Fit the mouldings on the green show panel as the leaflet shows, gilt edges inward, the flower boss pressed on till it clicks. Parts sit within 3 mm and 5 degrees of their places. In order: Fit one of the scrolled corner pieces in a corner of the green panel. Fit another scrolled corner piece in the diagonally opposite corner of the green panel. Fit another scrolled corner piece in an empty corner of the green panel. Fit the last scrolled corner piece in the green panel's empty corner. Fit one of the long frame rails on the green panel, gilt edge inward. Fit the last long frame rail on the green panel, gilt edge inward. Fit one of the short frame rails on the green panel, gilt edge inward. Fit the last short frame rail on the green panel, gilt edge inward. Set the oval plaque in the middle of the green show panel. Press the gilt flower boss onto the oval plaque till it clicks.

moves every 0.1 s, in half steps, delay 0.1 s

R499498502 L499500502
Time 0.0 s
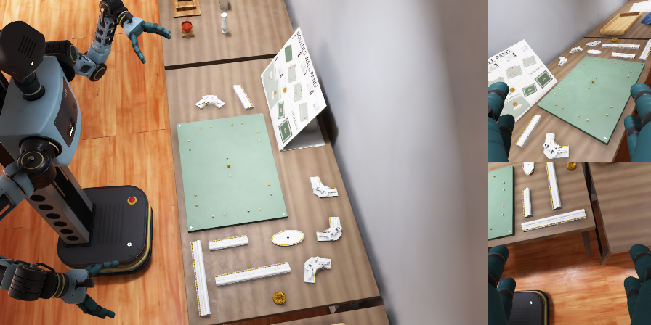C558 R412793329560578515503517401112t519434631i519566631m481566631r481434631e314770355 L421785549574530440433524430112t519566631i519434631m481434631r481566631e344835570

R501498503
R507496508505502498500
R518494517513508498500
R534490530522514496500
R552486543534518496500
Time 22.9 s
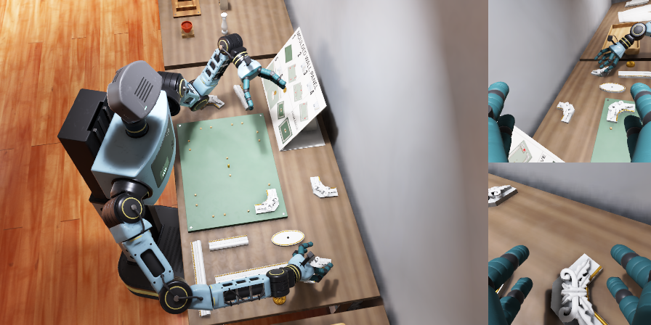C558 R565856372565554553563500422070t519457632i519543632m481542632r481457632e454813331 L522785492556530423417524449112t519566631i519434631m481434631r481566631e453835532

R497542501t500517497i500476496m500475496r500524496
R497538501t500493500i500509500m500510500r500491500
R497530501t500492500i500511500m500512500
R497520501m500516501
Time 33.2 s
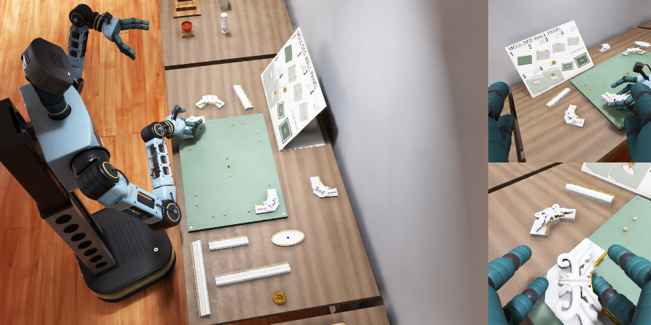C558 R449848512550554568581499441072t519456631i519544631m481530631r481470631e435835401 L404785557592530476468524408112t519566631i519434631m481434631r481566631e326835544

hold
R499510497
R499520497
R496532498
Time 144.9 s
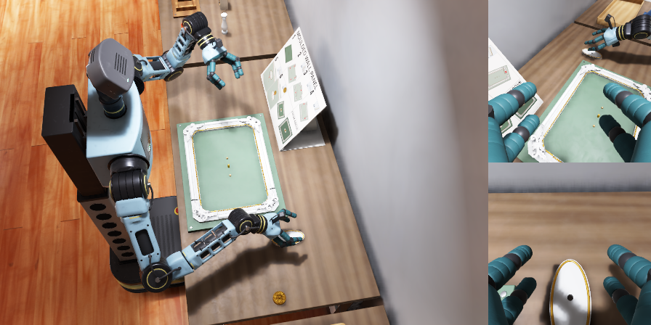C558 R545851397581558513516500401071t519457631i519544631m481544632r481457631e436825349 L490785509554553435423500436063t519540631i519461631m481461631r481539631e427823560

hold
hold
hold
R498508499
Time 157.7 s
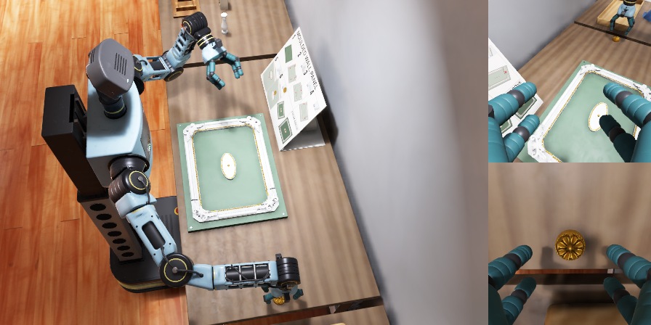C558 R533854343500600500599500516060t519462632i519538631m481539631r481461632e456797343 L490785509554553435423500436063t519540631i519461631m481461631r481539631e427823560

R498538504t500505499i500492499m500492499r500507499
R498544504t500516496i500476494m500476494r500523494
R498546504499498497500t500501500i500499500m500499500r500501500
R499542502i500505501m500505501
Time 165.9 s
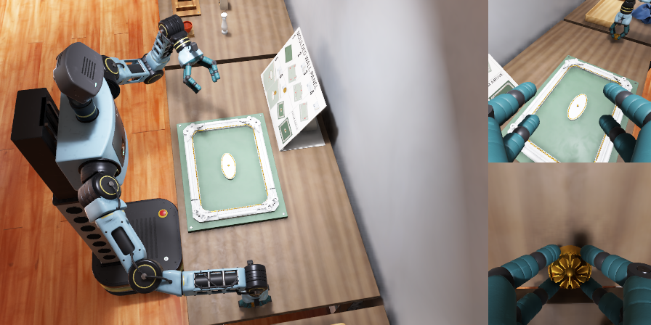C558 R511859341500600500599500516018t520484630i519518630m481519630r481482631e434800340 L470785505553553434422500437063t519540631i519461631m481461631r481539631e407823556

R489440546500504500500
R484454573500508500500
R478472604500512500500
R475486627500514500500
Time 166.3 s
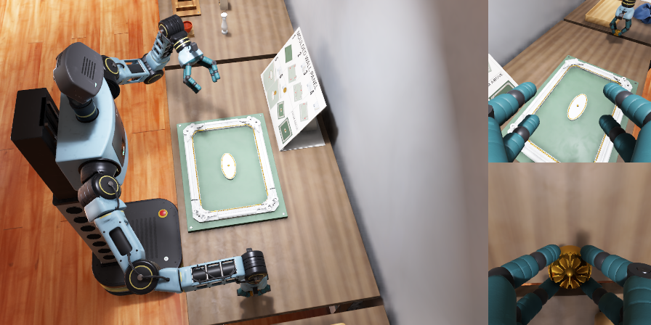C558 R510851351501600499599499512018t520484630i519518630m481519630r481482631e433798338 L470785505553553434422500437063t519540631i519461631m481461631r481539631e407823556

R473496640502516501500
R472498646502516501500e522522523
R472500646502518501500e528522529
R471500648502518501500e534530539
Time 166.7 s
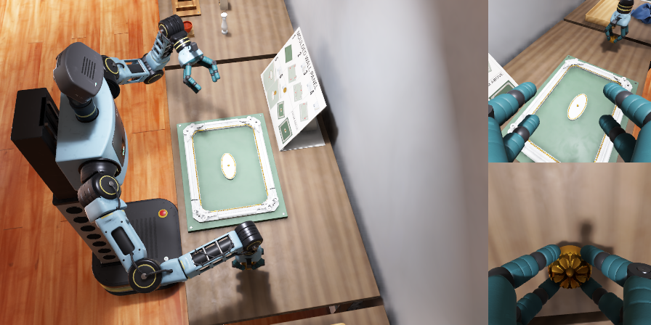C558 R505851374501600499600499503018t520484630i519518630m481519630r481482631e436801341 L470785505553553434422500437063t519540631i519461631m481461631r481539631e407823556

R471500648502518501500e538536548
R469500647502516501500e542538557
R470500645502516501500e544536562
R472500646501516498500
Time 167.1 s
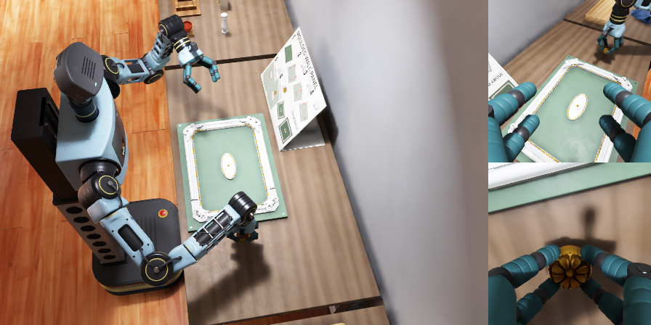C558 R501851398500600499600500493018t520484630i519518630m481519630r481482631e442807350 L470785505553553434422500437063t519540631i519461631m481461631r481539631e407823556

R472500646501516498500t498512496i501477490m501476489r501524489
R472498646501516498500i501477490m501476489r501524489
R471498643502516501500i501477490m501476489r501524489e549512587
R471498643502518501500i501477490m501476489r501524488e547504591
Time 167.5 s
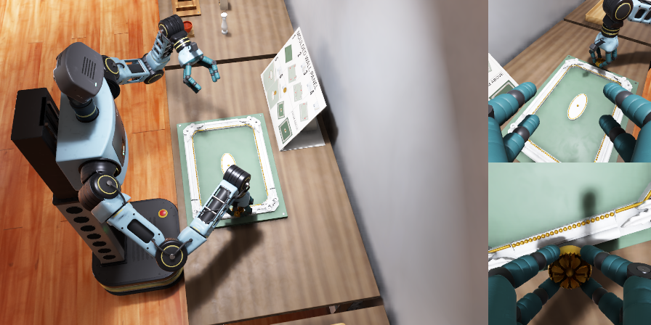C558 R497851422500600499599499484018t519484630i519518630m481519630r481482631e450812363 L470785505553553434422500437063t519540631i519461631m481461631r481539631e407823556

R471498643502518501500i501477490m501476489r501524488e546494593
R471500643501516498500i501477490m501476489r501524488e544490601
R471500643501516498500i502477490m501476489r501524488e536492606
R473500640501516498500i502477490m502476489r502524488
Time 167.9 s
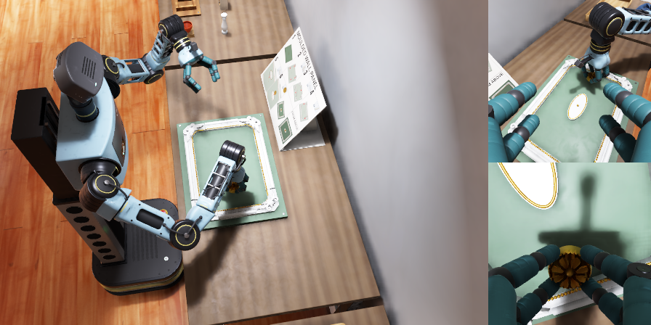C558 R492851446500600499597500474018t519484630i519518630m481519630r481482631e457811379 L470785505553553434422500437063t519540631i519461631m481461631r481539631e407823556

R474504629503516499500i502477490m502476489r502525488
R476508612503514499500i502477490m502476489r502525488
R480514584i502477490m502476489r502525488
R486518556503506499500i502477490m502476489r502524488
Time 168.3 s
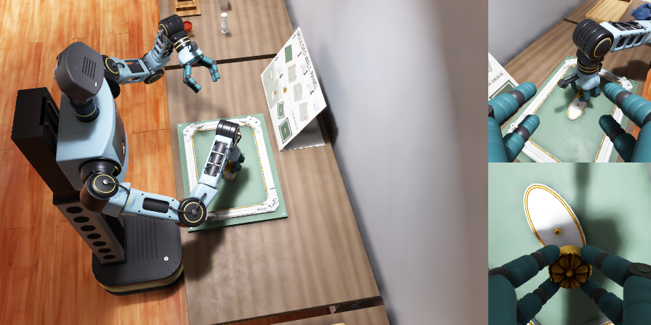C558 R489852465500600499594500467018t519484630i519518630m481519630r481482631e459811396 L470785506553553434422500437063t519540631i519461631m481461631r481539631e407823556

R493520530i502477490m502476489r502525488
R496520512i502477490m502476489r502525489
R499518502i502477490m502476489r502525489
R498514499500500500500i502477489m502476488r502525488
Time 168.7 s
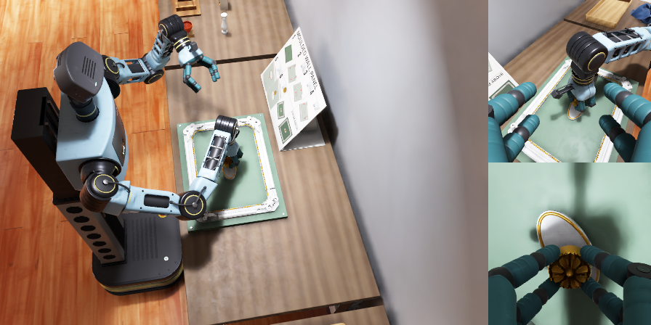C558 R488856469500600500594500465018t519484630i519518630m481519630r481482631e458812399 L470785505553553434422500437063t519540631i519461631m481461631r481539631e407823556

Ri502477490m502476489r502525488
Ri502477490m502476489r502525488
Ri502478490m502476489r502525488
Ri502478490m502476489r502525488
Ri502478490m502476489r502525488
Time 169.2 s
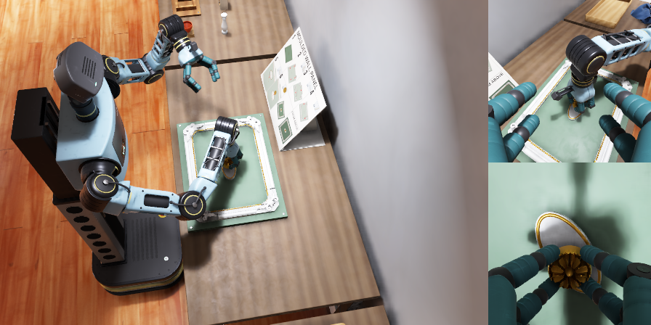C558 R488857469500600500594500465018t519484630i519518630m481519630r481482631e458812400 L470785505553553434422500437063t519540631i519461631m481461631r481539631e407823556

Ri502478490m502476489r502525488
Ri502478490m502476489r502525488
Ri502478490m502476489r502525488
R498498495i502478490m502476489r502525488
Ri502478490m502476489r502525488
R498500495i502478490m502476489r502525488
Ri502478490m502476489r502525488
Ri502478490m502476489r502525488
Ri502478490m502476489r502525488
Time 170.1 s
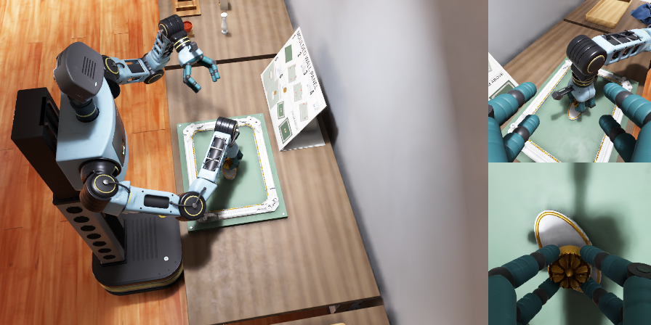C558 R488857469500600500594500465018t519484630i519518630m481519630r481482631e458813399 L470785505553553434422500437063t519540631i519461631m481461631r481539631e407823556

Ri502478490m502476489r502525488
Ri502478490m502476489r502525488
R500498500i502478490m502476489r502525488
R502500501i502478490m502476489r502525488
R502506501i502478490m502476489r502525488
R501510498i503478490m502476489r502525488
R499514497i503478490m503476489r503525488
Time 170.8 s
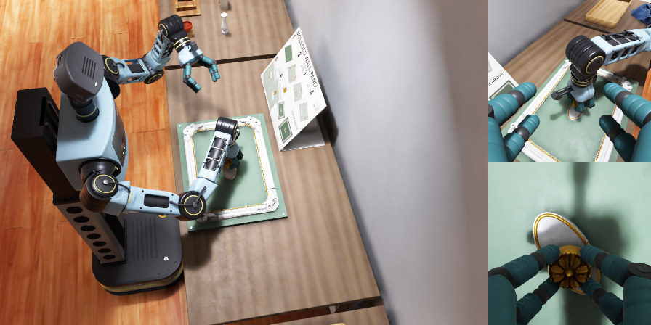C558 R488858469500600500594500465018t519484630i519518630m481519630r481482631e458813400 L470785505553553434422500437063t519540631i519461631m481461631r481539631e407823556

R497512496i503478490m503476489r503525488
R496512498i503478490m503476489r503525488
R496510498i503478490m503476489r503525488
Ri503478490m503476489r503525488
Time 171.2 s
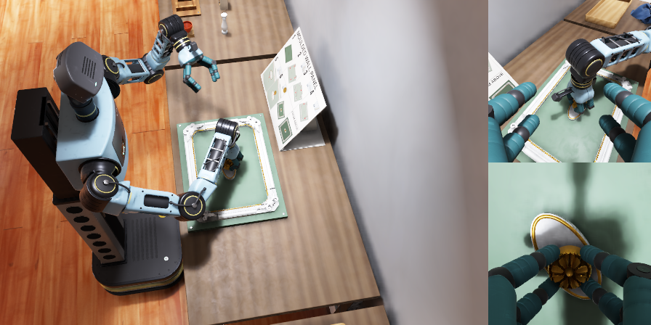C558 R488860469500600500594500465018t519484630i519518630m481519630r481482631e458813399 L470785505553553434422500437063t519540631i519461631m481461631r481539631e407823556

Ri503478490m503476489r503525488
R499502497i503478490m503476489r503525488
Ri503478490m503476489r503525488
Ri503478490m503476489r503525488
Rt498516493i503473486m503471484r503530483
R499506497t498526487i502460473m502458471r502542470
R499508497t498528485i502457469m502456467r502545466
R499514497t498528485i502457469m502456467r502545466
R499518497i502457469m502456467r502544466
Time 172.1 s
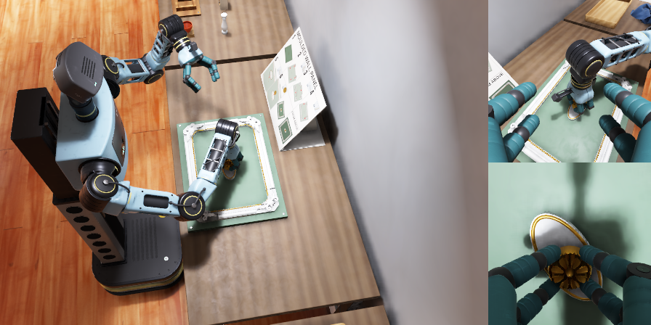C558 R488860469500600500594500465016t519485630i519517630m481518630r481483630e458813400 L470785505553553434422500437063t519540631i519461631m481461631r481539631e407823556

R499522497i502457469m502457467r502544466
R499526497i502457469m502457467r502544466
R499526497t499529482i500457468m500457469r500543468
R499524497
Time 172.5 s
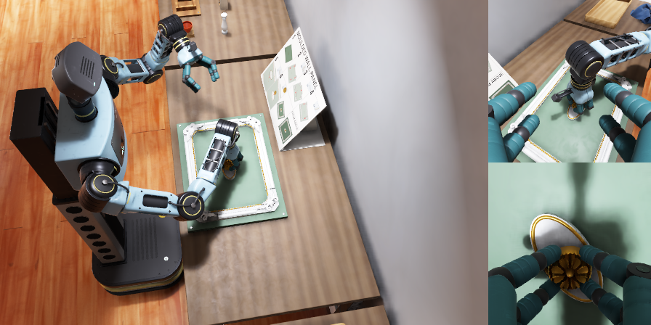C558 R488861469501600500594499465016t520485629i519517630m481518630r481483630e458814400 L469785505553553434422500437063t519540631i519461631m481461631r481539631e407823556

R499518497
R499512497
R499506497
R499498497
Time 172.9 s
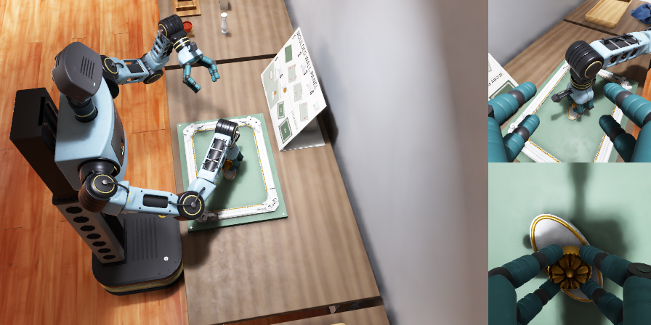C558 R488861469500600499594499466014t521486628i519517630m481517630r481483630e458814400 L470785505553553434422500437063t519540631i519461631m481461631r481539631e407823556

R499494497
R499492497
hold
hold
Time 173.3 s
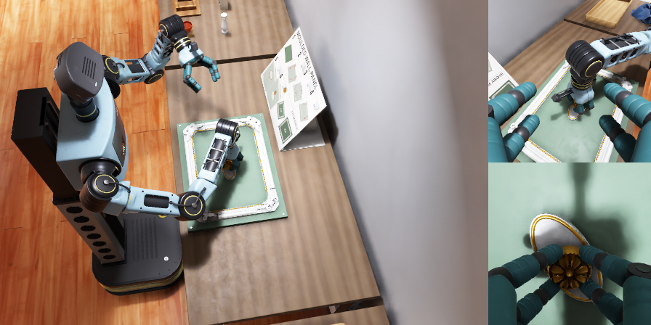C558 R488860469500600499594500466014t521486628i519517630m481517630r481483630e458814400 L470785506553553434422500437063t519540631i519461631m481461631r481539631e407823556

R499492497
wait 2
Rt499515493i500475487m500475488r500525487
Rt499500500i500501500m500501500r500501500
Rt500498500i500502500m500502500r500498500
Rt500496500i500504500m500504500r500497500
Rt499489501i500510500m500510500r500491500
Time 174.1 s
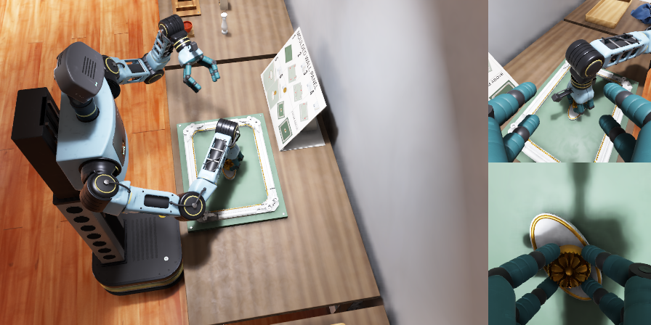C558 R488860469500600500594500465022t521483629i519520630m481521630r481479631e458813400 L470785505553553434422500437063t519540631i519461631m481461631r481539631e407823556

Rt499480501i500518500m500518500r500483500
Rt498481501m500515500r500483500
Rt498490501i500509500m500509500r500491500
Rt499498500m500502500
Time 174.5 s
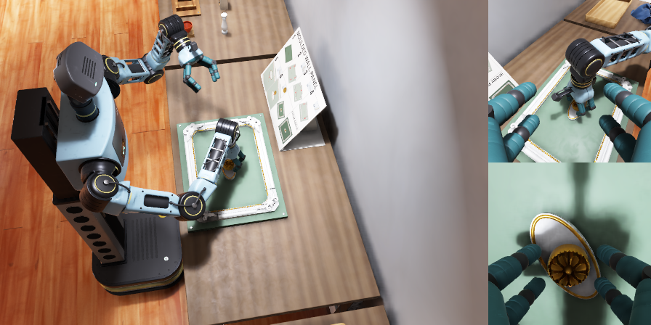C558 R488859469500600500594500465057t519463630i519536630m481536630r481464631e458813400 L470785505553553434422500437063t519540631i519461631m481461631r481539631e407823556

Rt499501501i500500501m500500501
R496494498
R496488498
R498476499
R499464497
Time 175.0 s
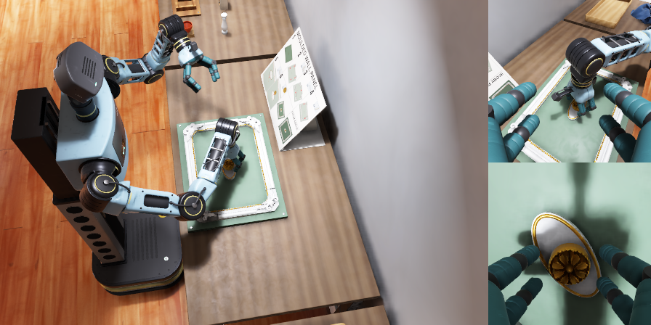C558 R488858469500600500594500465056t518464631i519536631m481536631r481463631e458813400 L470785505553553434422500437063t519540631i519461631m481461631r481539631e407823556

R499452497503500499500e512478499
R497446496504500497500
R496446495509500496500
R495452493517500493500
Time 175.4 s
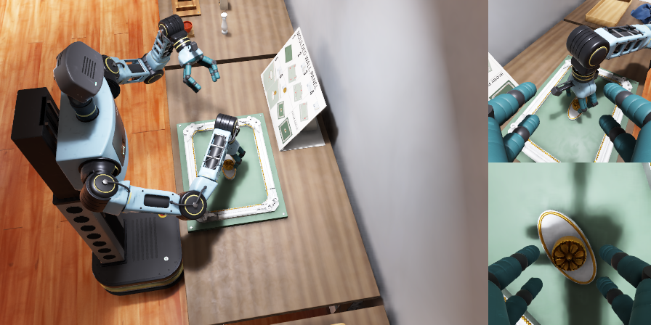C558 R488850469502600502594499465056t518464631i519536631m481536631r481463631e459810398 L470785505553553434422500437063t519540631i519461631m481461631r481539631e407823556

R494460490527500492500
R490468488535500489500
R490474485539500487500
R488476484542500484500
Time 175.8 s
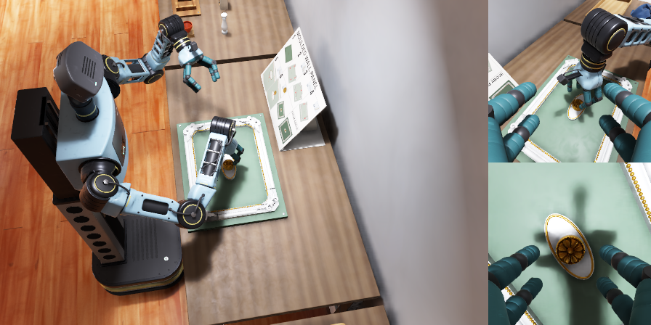C558 R487844468507598519594500465056t518464631i519536631m481536631r481463631e458813389 L470785505553553434422500437063t519540631i519461631m481461631r481539631e407823556

R488478484542500484500
R488478484544500485500
R488480484544500485500
R488480484545500483500
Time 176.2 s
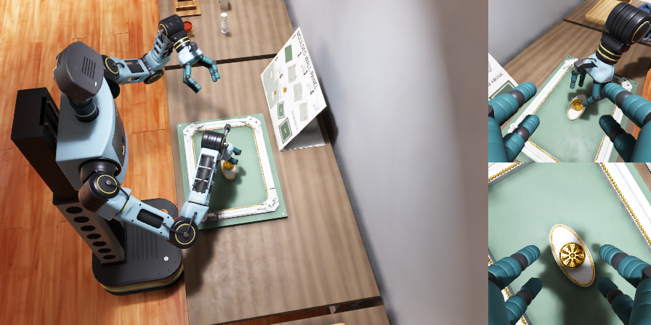C558 R486840466516589543594500465056t518464631i519536631m481536631r481463631e452818376 L470785505553553434422500437063t519540631i519461631m481461631r481539631e407823556

R488482484543500482500
R488482484543500482500
R488482484542500484500
R490484485539500487500
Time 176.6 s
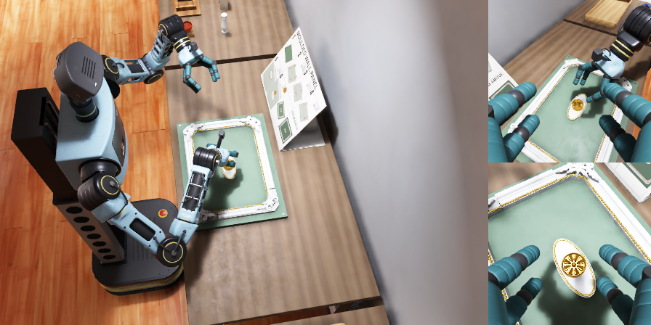C558 R484837465524574563594500465056t518464631i519536631m481536631r481463631e443822364 L470785505553553434422500437063t519540631i519461631m481461631r481539631e407823556

R491488486531500489500
R493492492523500492500
R496494495
Re493496487
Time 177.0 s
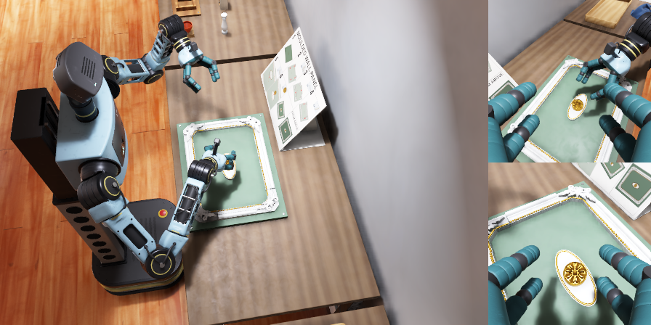C558 R483835463528563573594500465056t518464631i519536631m481536631r481463631e436823357 L470785505553553434422500437063t519540631i519461631m481461631r481539631e407823556

R498498499503500499500
hold
hold
hold
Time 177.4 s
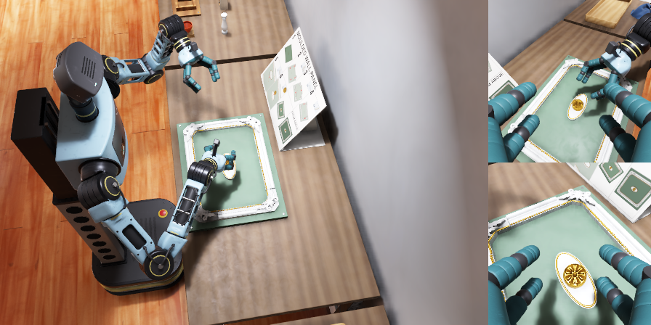C558 R483835463528562574594500465056t518464631i519536631m481536631r481463631e436823357 L470785505553553434422500437063t519540631i519461631m481461631r481539631e407823556

hold
hold
hold
R497500501
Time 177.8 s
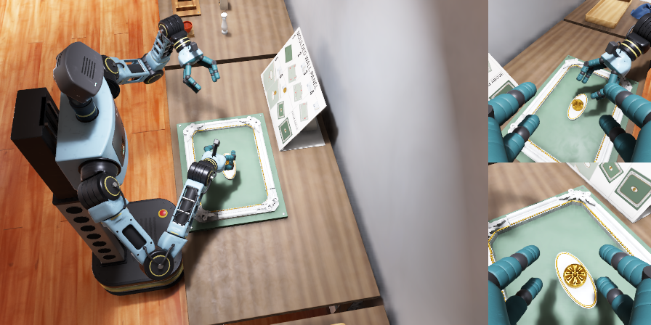C558 R483835463528562574594500465056t518464631i519536631m481536631r481463631e436823357 L470785505553553434422500437063t519540631i519461631m481461631r481539631e407823556

hold
hold
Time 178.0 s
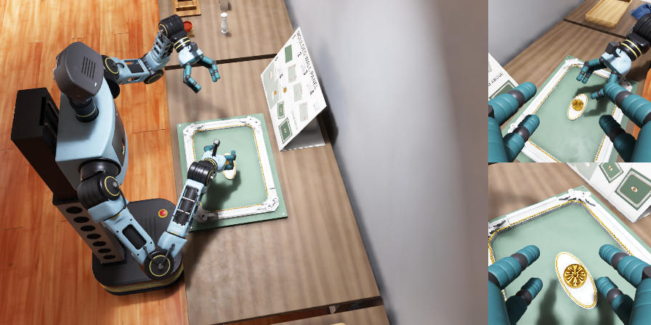C558 R483835463528562574594500465056t518464631i519536631m481536631r481463631e436823357 L470785505553553434422500437063t519540631i519461631m481461631r481539631e407823556

hold
hold
hold
hold
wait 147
done
